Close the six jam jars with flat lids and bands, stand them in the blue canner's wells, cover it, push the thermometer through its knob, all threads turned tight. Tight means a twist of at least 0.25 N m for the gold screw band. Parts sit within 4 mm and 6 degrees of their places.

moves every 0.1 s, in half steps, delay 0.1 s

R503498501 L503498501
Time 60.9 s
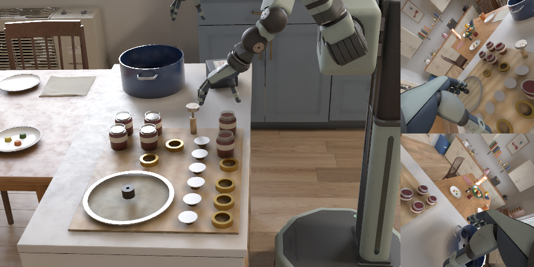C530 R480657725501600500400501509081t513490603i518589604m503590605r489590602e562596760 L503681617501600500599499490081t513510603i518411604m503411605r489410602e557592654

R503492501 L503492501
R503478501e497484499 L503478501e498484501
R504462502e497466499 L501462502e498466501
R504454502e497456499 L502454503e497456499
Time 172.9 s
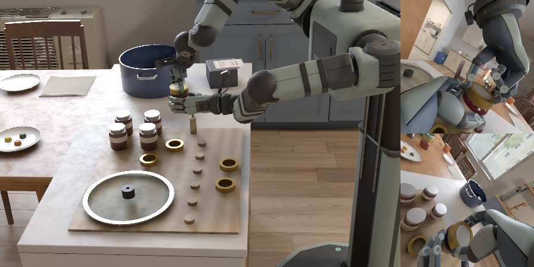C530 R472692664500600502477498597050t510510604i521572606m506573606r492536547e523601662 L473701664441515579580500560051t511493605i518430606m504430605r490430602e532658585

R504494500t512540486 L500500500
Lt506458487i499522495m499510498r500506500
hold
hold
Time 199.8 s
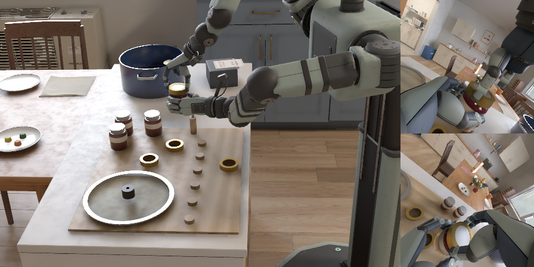C530 R472692664499600499418499558050t515508605i521570605m505570605r492536546e529591670 L473701664452514587588500548051t513492604i517429605m504428605r490429602e532655582

R506496498502584499500 L501500502502484499500
R506496498500562500500 L503500501502488499500
R506496498500542500500 L501500502500492500500
R506496501500530500500 L501500502500494500500
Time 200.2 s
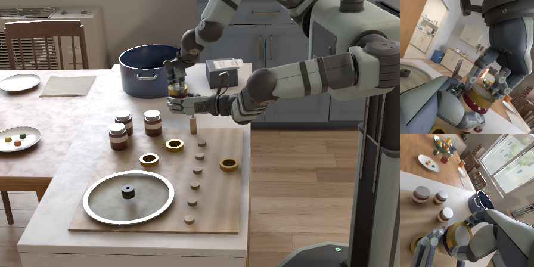C530 R472692664498600500460499592050t513508605i521569605m506570605r492536546e526597662 L473701664444514582583500556051t512492604i518429605m504428605r490429602e532657584

R506496501499520498500 L501500502
R506494498499514498500
R506494498502510499500 L500500500500496500500
R506496498502508499500
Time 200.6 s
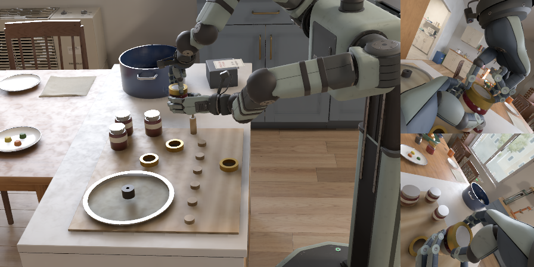C530 R472692665499600501471499596049t510508604i522569605m506571605r492536546e525599661 L473701664443514581582500557051t512492604i518429605m504428605r490429602e532657584

hold
Rt510539489i495479496 Lt505458487i500521497m499512498r499506500
hold
hold
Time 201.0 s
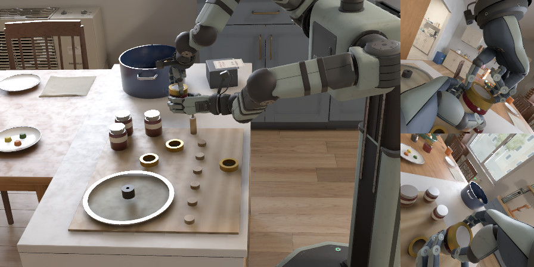C530 R472692664499600501473498596049t509508604i522569605m506571605r492536546e525599661 L473701664443515581582501558051t511492604i518429605m503428605r490428602e532657584

R506494498499504498500 L500500500503496501500
R506494498499506498500t511539489m499478494 L500500500503494501500
R504496500499508498500 Lt507458487
L500500500500494500500
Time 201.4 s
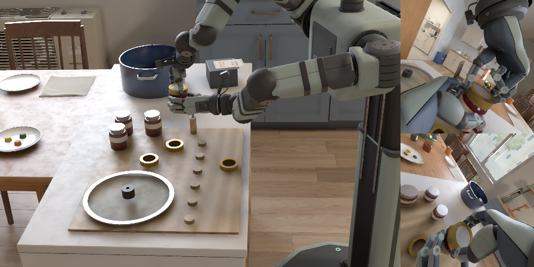C530 R472692664499600501474498597049t510508604i522569605m506571605r492536546e524600660 L473701664442514580581500559051t511492604i519429605m503428605r489428603e532657585

L500500500
Rt512539488i495478495
hold
hold
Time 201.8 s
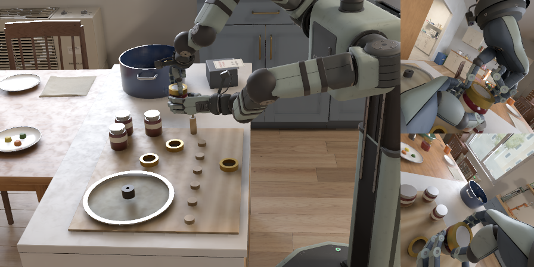C530 R472692665499600501475499597049t510508604i522569605m506571605r492536546e524600660 L473701664441514580580501559051t513492604i519429605m503428605r489429603e532657585

R506494498500498500500 Lt503478497i499511499m500506499r500503500
R506494498500490500500 Lt500501500i500501500m500501500r500501500
Rt512540488 Li500499500m500499500r500499500
hold
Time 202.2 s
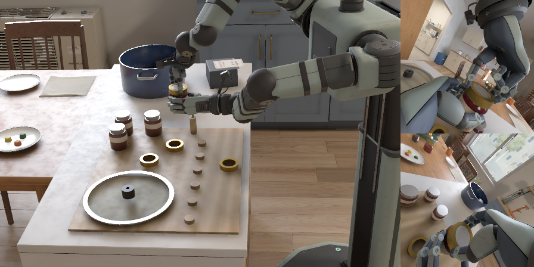C530 R472692665499600502469498595050t516507605i520569605m505570605r492536546e525599661 L473701664441514579580501560054t513494604i519428605m503428606r489429603e532657585

Rt503540489i498478496m500481495 Lt500499500i500499500m500499500r500498500
Rt498540488 Li500499500m500499500r500498500
Rt495540489m501483495 Lt500504500i500496500m500495500r500495500
R504498500498500501500 L505498497t500508500i499492500m500490500r500492500
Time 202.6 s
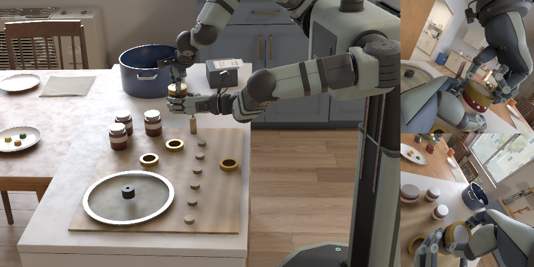C530 R472692664499600501470499595048t524507604i518569605m504567605r492536546e525599661 L472701664440514579579500561056t513495604i519426605m503426606r489426603e532658586

Rt494540489 L516494485500506500500t500509500i499489500m500489500r500490500
R502496503t494540489 L528490465500514500500t500506500i499493500m500494500r500493499
R496496517500496500500 L541484438500520500500t500502500i499499499m500499499r500498499
R489496538500492500500t495540489i499479496 L548480412500524500500t500499500i500503500m500502499r500501500
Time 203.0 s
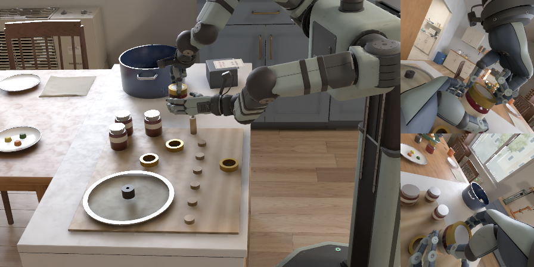C530 R472692665499600500470499595049t519507605i518569605m504569605r492536546e525598662 L476700659445514582583500555076t513504604i518415606m503415606r489416602e531650581

R478494576500486500500 L547476391500524500500i500503500m500502500r500502500
R468492609500482500500 L541474379500524500500i500502500m500502500e514442434
R462494629501478502500 L536472375500522500500m500502500e524458415
R460496633501476502500 L533472374501522502500e537468391
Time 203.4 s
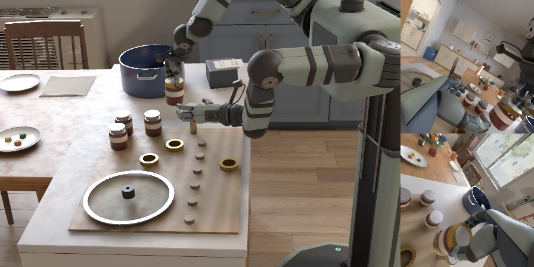C530 R466692682499600500460500592050t513507605i519569605m505570605r492536546e523595676 L485696636460515590591500541071t513502604i518419605m503418605r489418602e534637567

R458494634501476502500 L534472371501522502500e555474372
R458492634500476500500t501539488i499479496m500479494 L535472370501520502500e565468379
R460492633501476502500 L535472373500520500500e571466400
R459492636501474502500 L532472377500522500500e575466413
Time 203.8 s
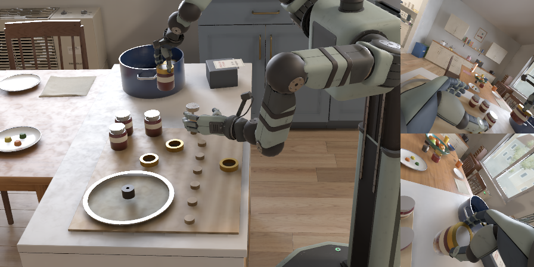C530 R457691711499600500444500583050t512507605i520569605m505570605r492536546e522595695 L491690610473514595596500527070t513502604i518419605m503419605r489418602e546630543

R459494636501474502500 L531474382500520500500e568474432
R458492634501476502500 L529476393500518500500e557484449
R456494635500476500500 L522482419500514500500e549494459
R458494630500476500500 L515488450500510500500e539502468
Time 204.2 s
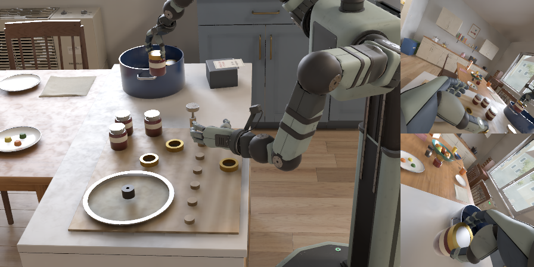C530 R447691739499600500430499572050t510507604i521568605m505570605r492536546e521601712 L497685586486514598599500514070t513502604i518419605m503419605r489418602e560626531

R462498622503478501500 L508494476e521506481
R467502604501480502500 L505496492
R479506571501486502500t505540489
R491506537501492502500
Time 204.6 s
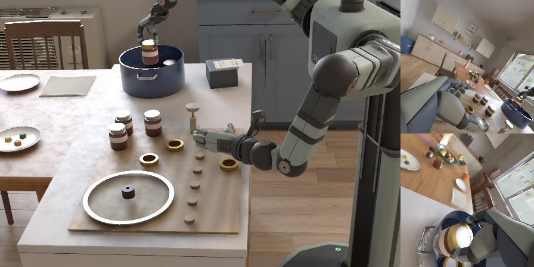C530 R439692764499600500420500560050t510507604i521568605m505570605r492536546e519613724 L499684582489514598599500511070t513502604i518419605m503419605r489418602e563626528

R497502509 L503500498
hold
hold
hold
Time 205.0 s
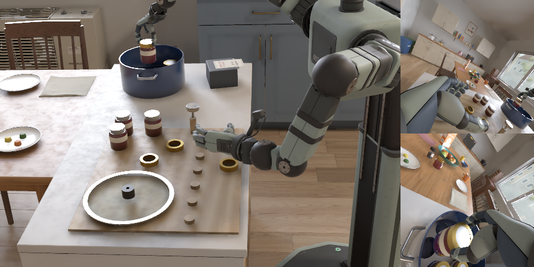C530 R438693766499600500419499558050t511507604i521568605m505570605r492536546e519615725 L499684582489514598599500511070t513502604i518419605m503419605r489418602e563626528

R504496500
hold
Rt506540489i497480496
hold
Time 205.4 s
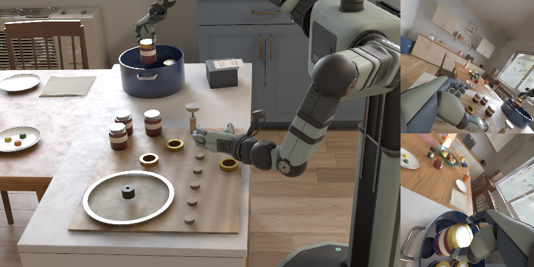C530 R438693767499600500419499558050t511507604i521568605m505570605r492536546e519615725 L499684582489514598599500511070t513502604i518419605m503419605r489418602e563626528

R502492496
L502500499
hold
hold
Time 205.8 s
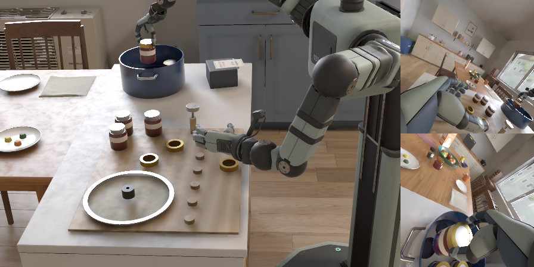C530 R438693766499600500419499558050t514507604i520569605m505569605r492536546e519614724 L498684582489514598599500511070t513502604i518419605m503419605r489418602e563626528

hold
R502510499502500499500
R502526499503500498500
R502550499505500497500t502541488m500481494
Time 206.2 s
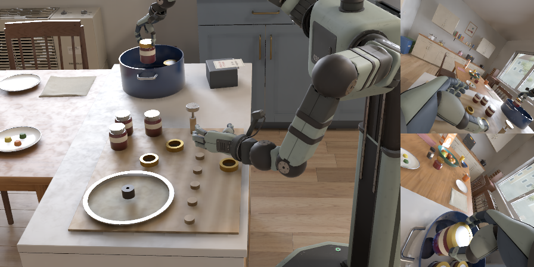C530 R438695767499600501419499558050t514507604i520569605m505569605r492536546e518616724 L498684582489514598599500511070t513502604i518419605m503419605r489418602e563626528

R501566497
R502574499502500499500
R503576498
R504570500t501540489
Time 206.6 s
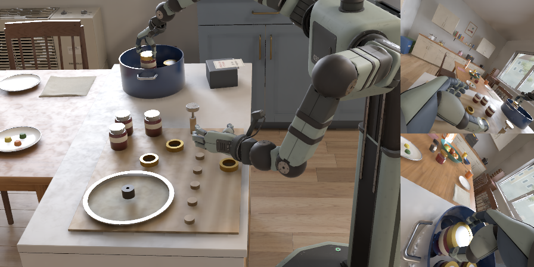C530 R438709767501600503419499558050t514507604i520569605m505569605r492536546e514626724 L498684582489514598599500511070t513502604i518419605m503419605r489418602e563626528

R503562498
R503550498
R503540498
R503526498
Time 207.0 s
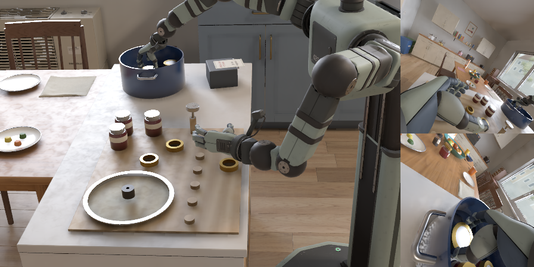C530 R438723767501600503419499559050t512507604i520569605m505570605r492536546e511636724 L498684582489514598599500511070t513502604i518419605m503419605r489418602e563626528

R503516498
hold
hold
R503496498
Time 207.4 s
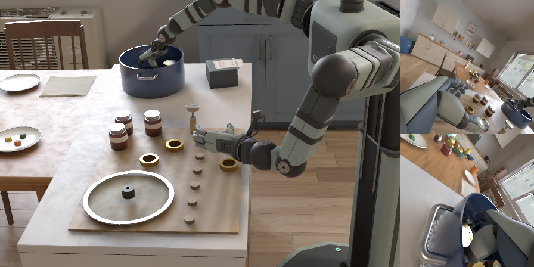C530 R438726767501600503419499559050t512507604i520569605m505570605r492536546e511638724 L498684582489514598599500511070t513502604i518419605m503419605r489418602e563626528

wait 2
Rt502531494i499485498m500485497
Rt501511500i499495500m500495500
Rt500499500i500501500m500501500
hold
Ri500501500
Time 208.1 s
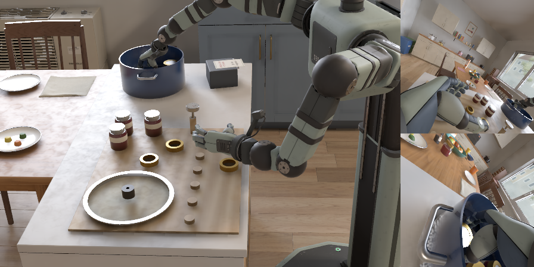C530 R438726767501600503419499559054t512504604i520570605m505572605r492536546e511638724 L498684582489514598599500511070t513502604i518419605m503419605r489418602e563626528

Rt500500499i500501500m500501500
Rt500498500i500503500m500503500
R504494500t500494500i500507500m500507500r500499503
R504482500t501493500i500509500m500509500r500499504
R504466500t501494500i500509500m500509500r500499504
R503440498t501498500i500505500m500505500r500499505
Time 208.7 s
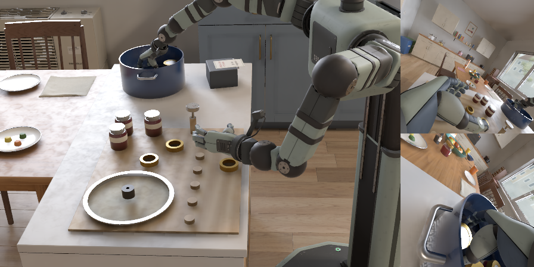C530 R438724767501600503419499559068t512498604i520579606m505579606r492535549e512635724 L498684582489514598599500511070t513502604i518419605m503419605r489418602e563626528

R503418498i500501500m500501500r500499505
R504410500m500498500
R504418500
R502444499m500499500r500500501
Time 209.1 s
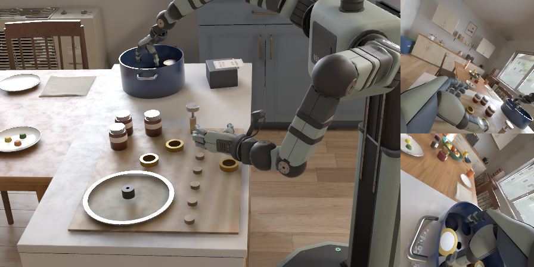C530 R438708766501600503419499558072t513497604i520581606m505581606r492534555e515623724 L498684582489514598599500511070t513502604i518419605m503419605r489418602e563626528

R502472499
hold
hold
hold
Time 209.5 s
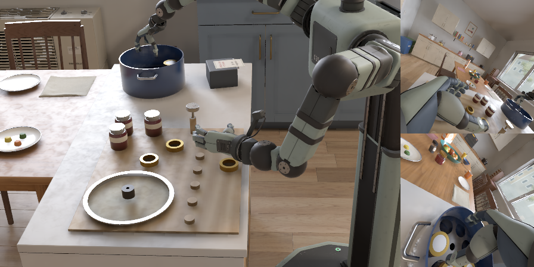C530 R438703767501600503419499558071t513497604i520581606m505581606r492534555e515621724 L498684582489514598599500511070t513502604i518419605m503419605r489418602e563627528

R503496498
B500500501
B499497507
B497492517
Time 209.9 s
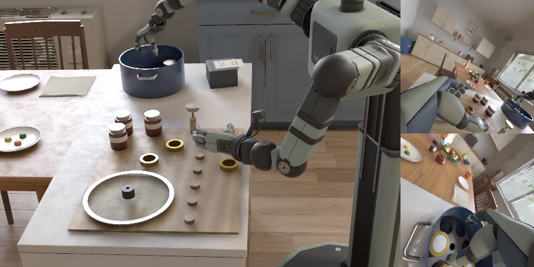C530 R437703766501600503418499558071t513497604i520581606m505581606r492534555e515621723 L499684581488514598599500512070t513502604i518419605m503419605r489418602e563626528

B494486530
B492480542
B491474554
B490470562
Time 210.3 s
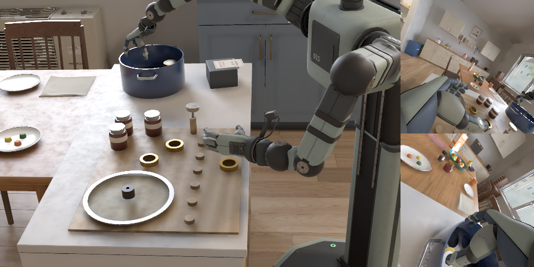C530 R425703753500600503412499548071t513497604i520581606m505581606r492534555e507621721 L507684578477514596597500523070t513502604i518419605m503419605r489418602e577626532

B489466570
B488464575
B487463579
B487462580
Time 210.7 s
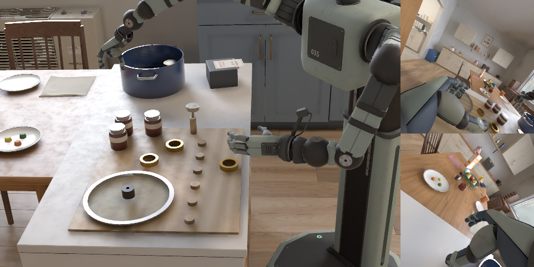C530 R405703727500600503404499528071t513497604i520581606m505581606r492534555e492621713 L523684573457514589590500544070t513502604i518419605m503419605r489418602e602626544

B488463577
B488464575
B489467569
B490470562
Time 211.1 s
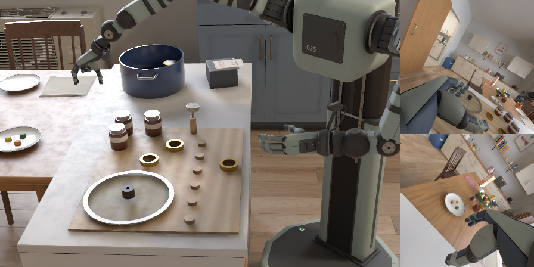C530 R391703697499600503400499507071t513497604i520581606m505581606r492534555e479621702 L540684573439514578578500562070t513502604i518419605m503419605r489418602e623627561

B491475553
B493481542
B495487529
B497492517
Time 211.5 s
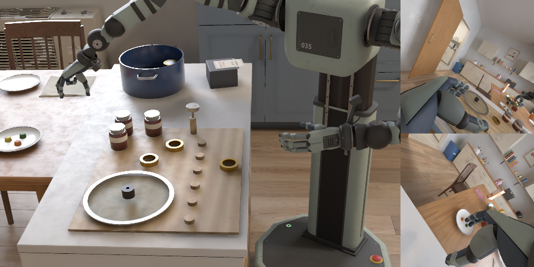C530 R386703678499600503400499494071t513497604i520581606m505581606r492534555e473621694 L550684574429514569570500572070t513502604i518419605m503419605r489418602e634627573

hold
hold
hold
hold
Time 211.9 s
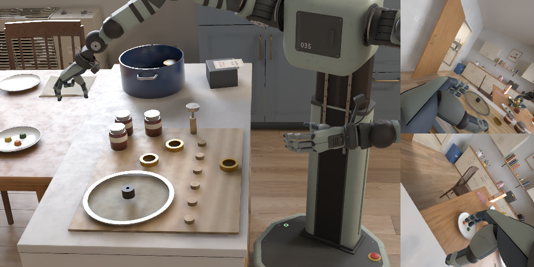C530 R386703676499600503400499493071t513497604i520581606m505581606r492534555e473621694 L551684574428514568569500572070t513502604i518419605m503419605r489418602e634627574

hold
R521502496500494500500
R543508486500488500500
R575514473500476500500
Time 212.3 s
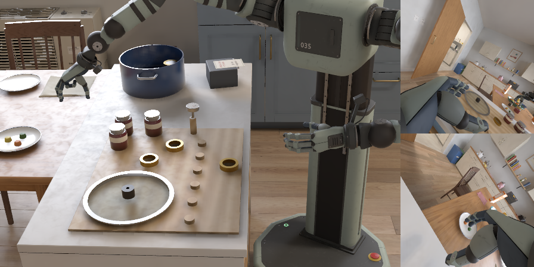C530 R390704675499600503401499489071t513497604i520581606m505581606r492534555e474618694 L551684574428514568569500572070t513502604i518419605m503419605r489418602e634626574

R603520464500468500500
R622524457499462498500
R629526453499460498500
R629530453499458498500
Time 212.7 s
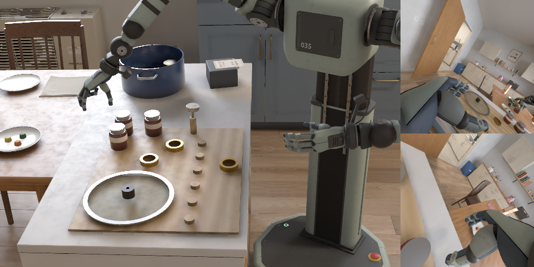C530 R413709666498600502407499463071t513497604i520581606m505581606r492534555e479608696 L551684574428514568569500572070t513502604i518419605m503419605r489418602e634626574

R629530453499458498500
R630530454499458498500
R629528453499458498500
R629530453499460498500
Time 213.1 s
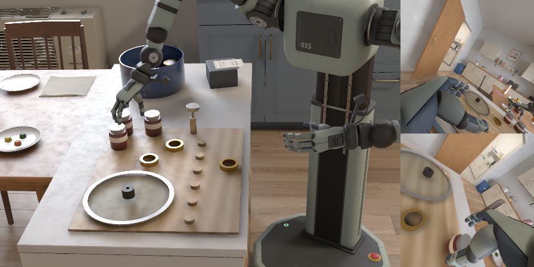C530 R440715656498600501423499437071t513497604i520581606m505581606r492534555e481604693 L551684574428514568569500572070t513502604i518419605m503419605r489418602e634627574

R629530453499460498500e499510477
R631530451499458498500e496516472
R629530453501458497500e497522462
R630530454501458497500
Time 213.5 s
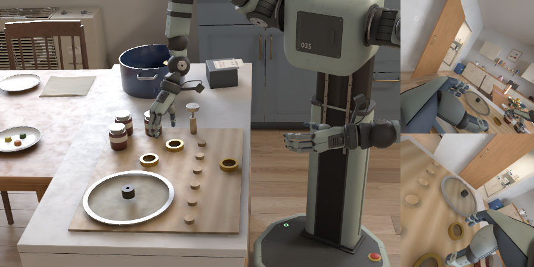C530 R467722645499600500445500416071t513497604i520581606m505581606r492534555e481607687 L551684574428514568569500572070t513502604i518419605m503419605r489418602e634626574

R629530453499458498500
R627530454499458498500
R625530455499460498500
R618530457499462498500
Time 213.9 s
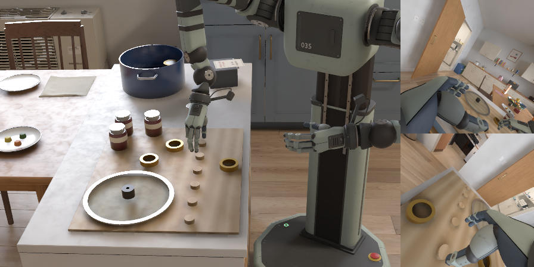C530 R494728635499600500472500404071t513497604i520581606m505581606r492534555e483614674 L551684574428514568569500572070t513502604i518419605m503419605r489418602e634626574

R600530464500468500500
R567526475500478500500
R537520488499488498500
R512510497499494498500
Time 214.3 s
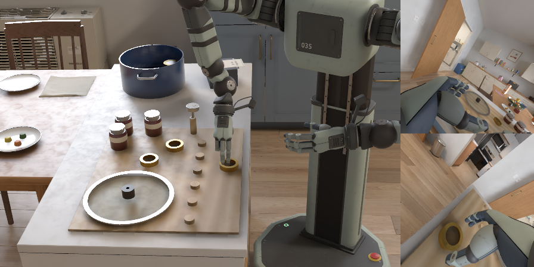C530 R509734629500600500489500401071t513497604i520581606m505581606r492534555e486621663 L551684574428514568569500572070t513502604i518419605m503419605r489418602e634626574

hold
R499498503
hold
R501502502t500504501i500499500m500499500
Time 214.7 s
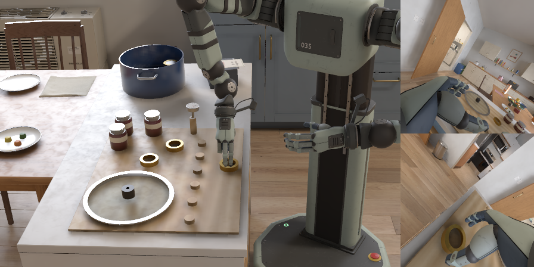C530 R509734629500600500491500400071t513497604i520581606m505581606r492534555e486621663 L551684574428514568569500572070t513502604i518419605m503419605r489418602e634626574

R498516501t500507501i500496500m500495500
R498530501t500506500
R498530501i500496500m500496500
R499522503t500503500i500496500m500495500
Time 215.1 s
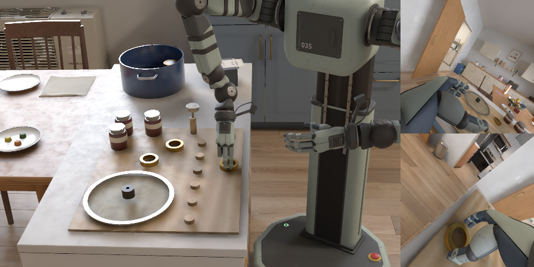C530 R509739629500600500490500400060t513504605i520577606m505576606r492534555e485626661 L551684574428514568569500572070t513502604i518419605m503419605r489418602e634626574

Rt500505500i500496500m500495500
Ri500496500m500495500
Rt500504500i500496500m500495500
Rt500499500i500496500m500500499
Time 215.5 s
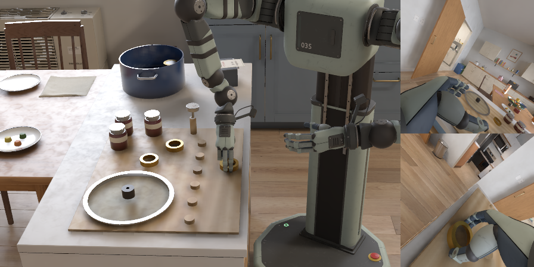C530 R509740629500600500490500400054t513506605i520573606m505572606r492534555e485628661 L551684574428514568569500572070t513502604i518419605m503419605r489418602e634626574

R501500502t500508500i500498500m500497499
R501498502t501525497i499491500m500490498r500500498
R501492502t503539490i498484498m500482496
R498482504t503540488i498481497m500480495r500500497
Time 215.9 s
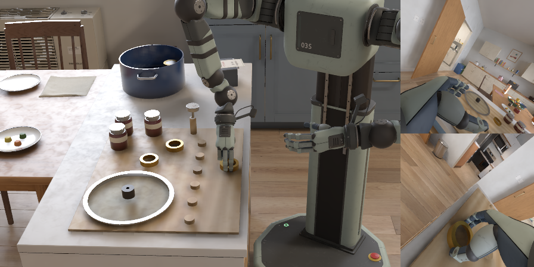C530 R509740629500600500490500400051t513509605i520572606m505572605r492534554e485627661 L551684574428514568569500572070t513502604i518419605m503419605r489418602e634626574

R489470512500498500500t503539488i498478497m500478495
R476460525498496501500r500500498
R452458548496490500500r500500498
R427460571493482500500m500478494r500500498
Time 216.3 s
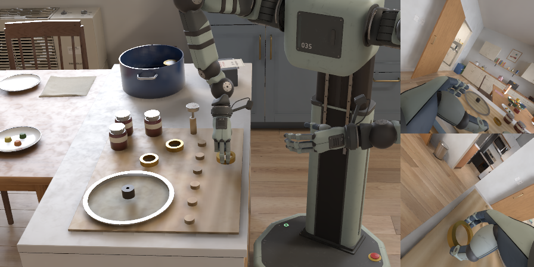C530 R504733633500600499494499400050t513509605i521572605m505571605r492534551e481620670 L551684574428514568569500572070t513502604i518419605m503419605r489418602e634626574

R409464587490478499500
R403466593487476499500t503539487r500500498
R402466595488476500500
R403464593490476499500
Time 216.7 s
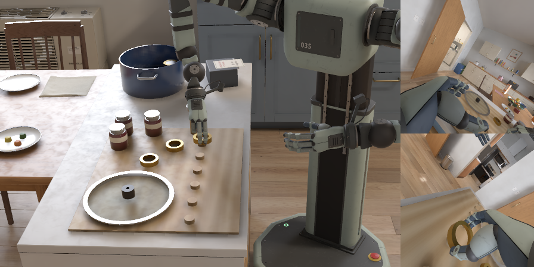C530 R484725652501599490511490401050t513509605i521572605m505571605r492534549e475615697 L551684574428514568569500572070t513502604i518419605m503419605r489418602e634627574

R403464593492476498500r500501498
R403466593491476497500
R402468595491476497500
R403470593491476497500
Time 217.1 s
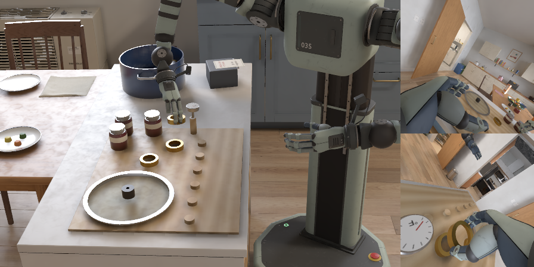C530 R463718671505598483527482405050t513509604i521572605m505571605r492535547e475614712 L551684574428514568569500572070t513502604i518419605m503419605r489418602e634627574

R412476585491478497500r500501499
R428484573492482495500
R452494550496488498500
R474502526497494499500
